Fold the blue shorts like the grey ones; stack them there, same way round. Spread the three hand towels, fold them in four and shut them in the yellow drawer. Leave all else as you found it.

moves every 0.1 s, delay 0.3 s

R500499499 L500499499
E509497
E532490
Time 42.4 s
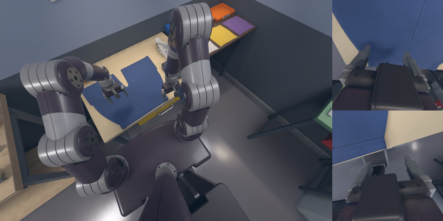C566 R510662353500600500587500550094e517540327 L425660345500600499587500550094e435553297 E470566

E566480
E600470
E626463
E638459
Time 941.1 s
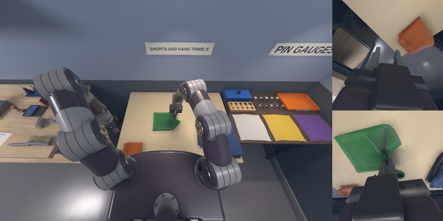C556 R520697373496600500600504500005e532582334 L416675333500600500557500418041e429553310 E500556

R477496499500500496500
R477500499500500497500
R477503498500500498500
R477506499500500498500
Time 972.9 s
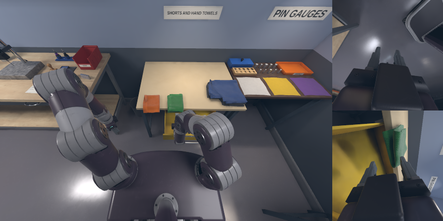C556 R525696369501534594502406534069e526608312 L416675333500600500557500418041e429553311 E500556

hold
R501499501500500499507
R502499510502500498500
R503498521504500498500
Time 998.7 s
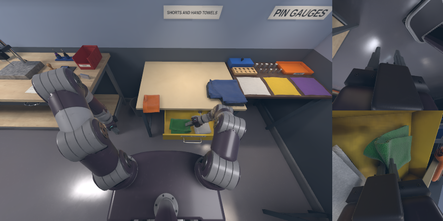C556 R547721362428569501431428501013e577620330 L416675333500600500557500418041e429552310 E500556

hold
R500499499501500500512
R501498499501500500516
R506498499
R512498499
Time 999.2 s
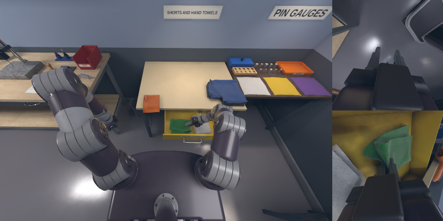C556 R547721362428569501431428501013e577620330 L416675333500600500557500418041e429552310 E500556

R516496499500500501500
R518493499500500502500
R520489499500500502500
R521485499500500502500
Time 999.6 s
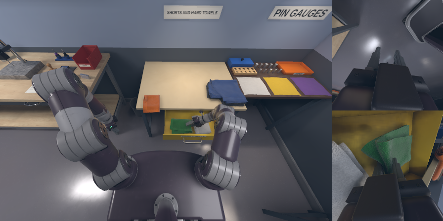C556 R551720362428569501431428500029e578620330 L416675333500600500557500418041e429552310 E500556

R520479499500499502500
R518474499500500502507
R516470500500505503500
R514469500500510504513
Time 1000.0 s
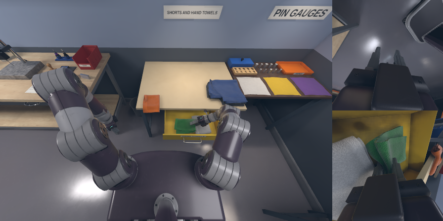C556 R559715361426567501433426500029e584619328 L416675333500600500557500418041e429552310 E500556

R513469499501513504500
R513469499501514504505
R512469499500513505500
R511470500500512505504
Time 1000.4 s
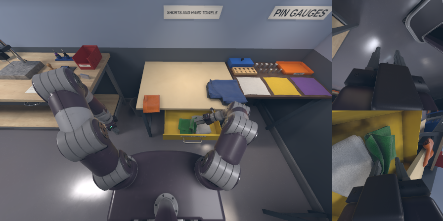C556 R566703362423564509437423506042e589610326 L416675333500600500557500418041e429553310 E500556

R510475500501510504500
R508481499501508503500
R504489499
hold
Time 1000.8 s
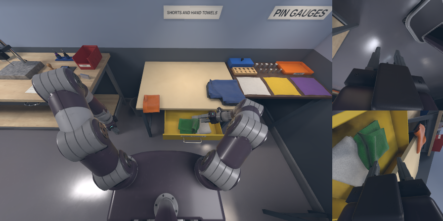C556 R571691362423559524444419517051e593599320 L416675333500600500557500418041e429553311 E500556

R500499500500500500500
hold
hold
hold
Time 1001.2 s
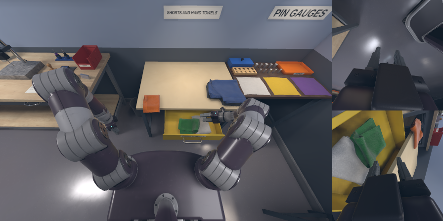C556 R572687362423557529446418519051e594595318 L416675333500600500557500418041e429553311 E500556

L510499501500501500500
R499500499 L521499505500503500500
L533500508500504500500
L541500510500505500503
L545500510501505500500
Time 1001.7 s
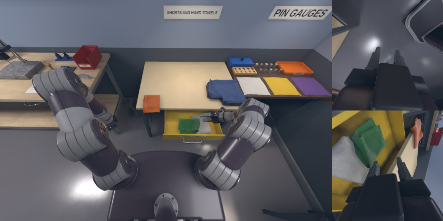C556 R573687362423557529446418519051e595595318 L418675334500600500557500418041e430552311 E500556

L545500509501505499500
L545501509500505499500
L545501509500505499500
L545501509500506499500
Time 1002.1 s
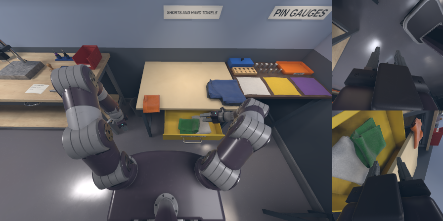C556 R572688362423557529446418519051e594595318 L433675337499600500551500414044e440552314 E500556

L545501509500506499500
L545502509500506499503
L545502509501506499500
L545503509501507498500
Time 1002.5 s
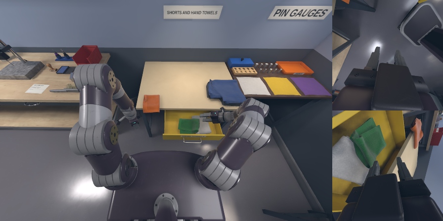C556 R572687362423557529446418519051e594595318 L452676341499600500544500410044e453553317 E500556

L546503509500507498500
L546505509500507499500
L546506509500508499503
L546506509501508499500
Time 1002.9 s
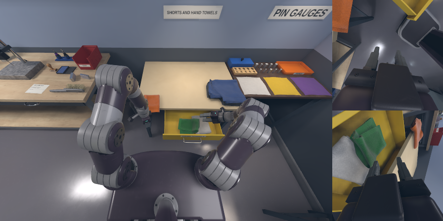C556 R572688362423557529446418519051e594595318 L470677345499600500536500407047e465555319 E500556

L545507508501507499500
L544508507500507499500
L544509507500507498500
L543510506500507498500
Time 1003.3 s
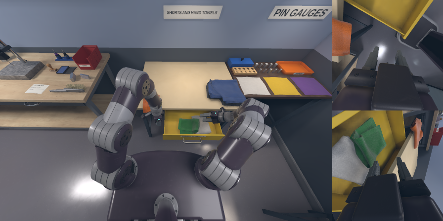C556 R572688362423557529446418519051e594595318 L489680349499600500526500403050e478560320 E500556

L542512505500507499503
L543514505501507499500
L543518504501506499500
L542522504500506499500
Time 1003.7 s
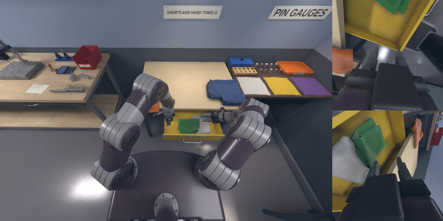C556 R572688362423557529446418519051e594595318 L507684352499600499516500401050e489567321 E500556

L541526504500506499500
L536529503501506499500
L530532501501505499503
L522536500
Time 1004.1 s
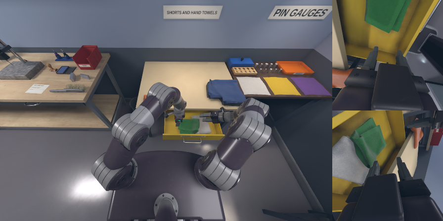C556 R572687362423557529446418519051e594595318 L525691354499600499507500400053e499578321 E500556

L516537500500502499500
L510534500
L505528500
L501516500
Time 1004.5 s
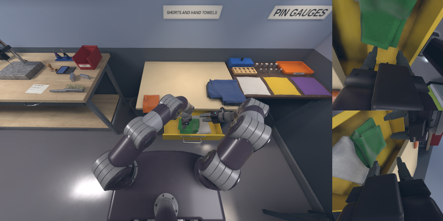C556 R572688362423557529446418519051e593595318 L538705355499600500500500400056e507595321 E500556

hold
hold
hold
hold
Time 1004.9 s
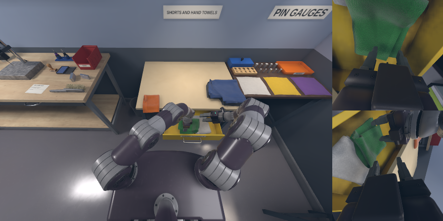C556 R572688362423557529446418519051e593595318 L541717354499600499499499400056e509607321 E500556

hold
L499501500501500499500
L499503500502499499500
L499504500
L500505500502500500500
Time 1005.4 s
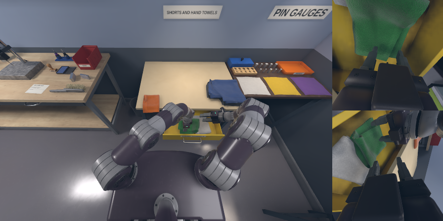C556 R572688362423557529446418519051e594595318 L541717355500600500499500400056e509607322 E500556

L500505500
L499505499502500499500
L499504499
L499504499502500500500
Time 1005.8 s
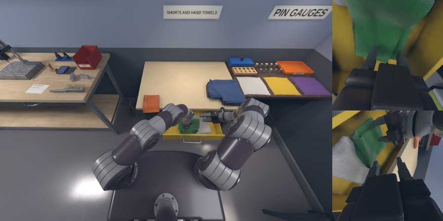C556 R572688362423557529446418519051e594595318 L541719355500600502499502400056e509608321 E500556

L499505499
L499505499
L499505499
L500505499
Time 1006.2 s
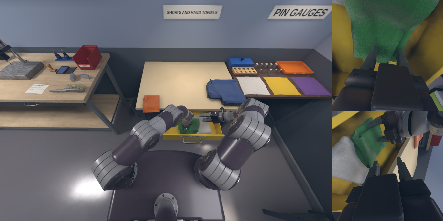C556 R572687362423557529446418519051e594595318 L541721355501600505499505400056e509610321 E500556

L500505499500500500497
L499505499500500500496
L499498499500500500509
hold
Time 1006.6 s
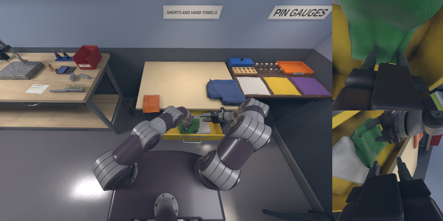C556 R572687362423557529446418519051e594595318 L541724355500600505499505400056e509613321 E500556

hold
hold
hold
hold
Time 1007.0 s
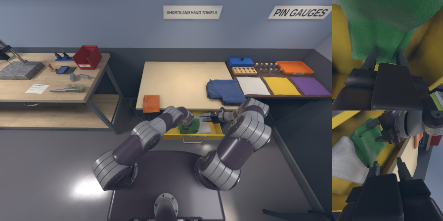C556 R572688362423557529446418519051e594595318 L541724355500600505499505400055e509613321 E500556

hold
L497500499
L494500500
L491499500
L489499500
L487500501
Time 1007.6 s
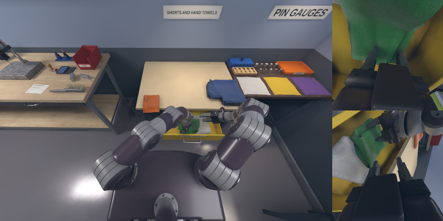C556 R572688362423557529446418519051e594595318 L541724355500600505499505400055e509613321 E500556

L486500500
L486499501
L486500500
L486500500
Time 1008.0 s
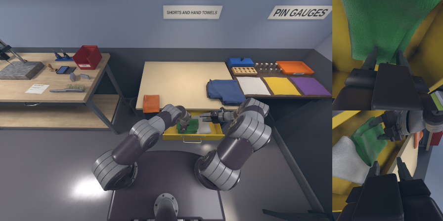C556 R572688362423557529446418519051e594595318 L536724356500600504499504400055e508611322 E500556

L486499500
L486500501
L486500501
L488499500
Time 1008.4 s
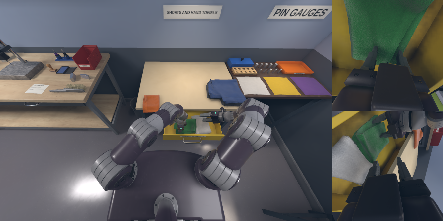C556 R572688362423557529446418519051e594595318 L531724356501600505499505400055e505609324 E500556

L490500500
L493500500
L494499500
hold
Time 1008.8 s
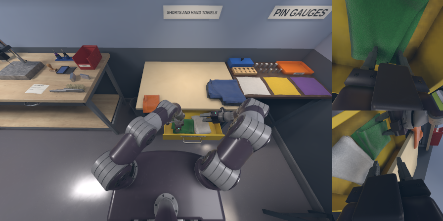C556 R572688362423557529446418519051e594595318 L526724356501600504499504400055e503607325 E500556

hold
hold
L500500499501500500500
L499500499502500500493
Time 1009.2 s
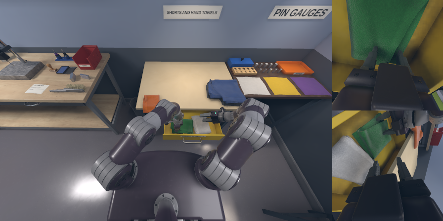C556 R572688362423557529446418519051e594595318 L524724357500600504499504400055e502606326 E500556

L499500498
L499500497501500500496
L499500496
L499500496501500500494
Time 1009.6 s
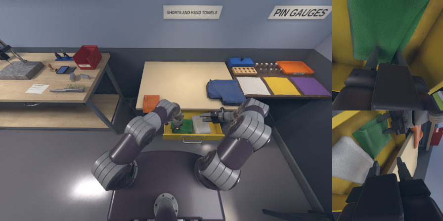C556 R572687362423557529446418519051e594595318 L524724357500600506499506400048e502606326 E500556

L500500496
L500499496501500500495
L499500496
L499500496501500500500
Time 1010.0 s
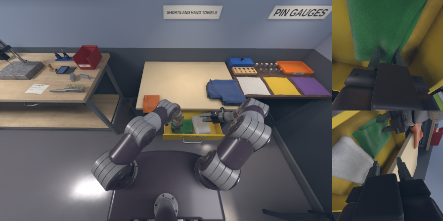C556 R572688362423557529446418519051e594595318 L524724355500600507499507400038e503605325 E500556

hold
hold
hold
hold
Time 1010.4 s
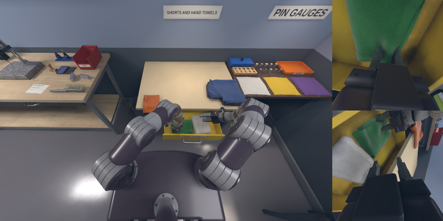C556 R572688362423557529446418519051e594595318 L524724354500600509499509400034e503605324 E500556

L499499499
L499499499501501500500
L499499499502501500500
L499499499502500500500
hold
L500499499501500500500
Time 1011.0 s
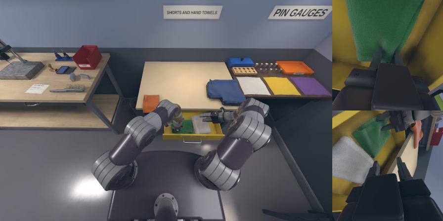C556 R572688362423557529446418519051e594595318 L524724354500600509499509400034e503604324 E500556

L500499499502500500500
hold
L499499500502500500500
hold
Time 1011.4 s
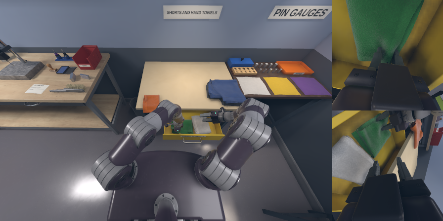C556 R572687362423557529446418519051e594595318 L524724354500599511499511401034e504604323 E500556

L499499499502500499500
hold
L499499499502500500500
hold
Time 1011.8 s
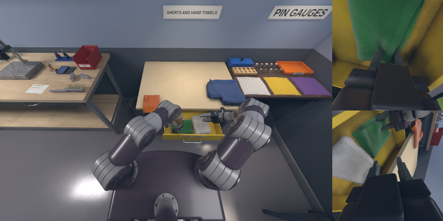C556 R572687362423557529446418519051e594595318 L524723354500599514499514401034e504604323 E500556

L500499499502500500500
hold
L499499499502500500500
hold
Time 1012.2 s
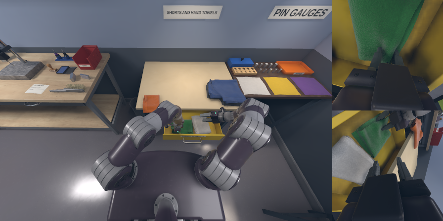C556 R572687362423557529446418519051e594595318 L524723354500599516499516401034e504604322 E500556

L499499499501500500500
L499499499501500500500
hold
hold
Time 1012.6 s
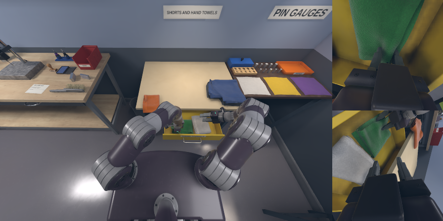C556 R572687362423557529446418519051e594595318 L524723354500598518499518402034e504604321 E500556

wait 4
L498500499
hold
hold
hold
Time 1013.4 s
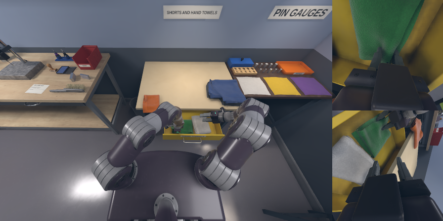C556 R572687362423557529446418519051e594595318 L524723354500598519499519402034e503604320 E500556

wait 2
L500500500498500500500
L500500500495500500500
L499500501493500500500
L500500501493500500507
L500500500495500500500
